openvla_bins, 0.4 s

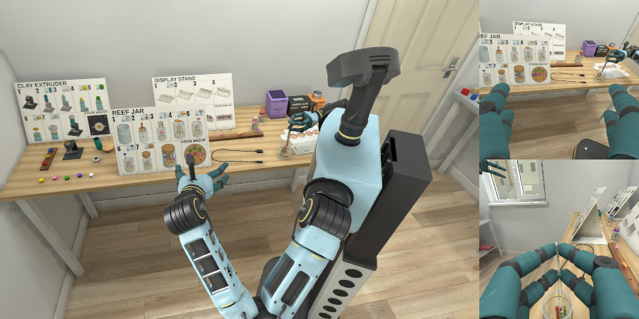R 245 -163 1305, -91 33 -25, -40 -60 70, 0, tips 19 -9 130, 19 5 130, -19 8 131, -19 -8 131. L -106 38 773, 3 -34 94, 100 -5 -5, 112, tips 19 66 131, 19 -66 131, -19 -66 131, -19 66 131. Base. Camera 1771, 3 -74 -68

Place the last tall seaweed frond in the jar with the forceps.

128 131 131 128 128 128 0 128 128 128 128 128 128 128 128 128 128 128 128 128 128 128 128 128 128 255 128 128 128 128 128 128 128 128 128 128 128 128 128 128 128
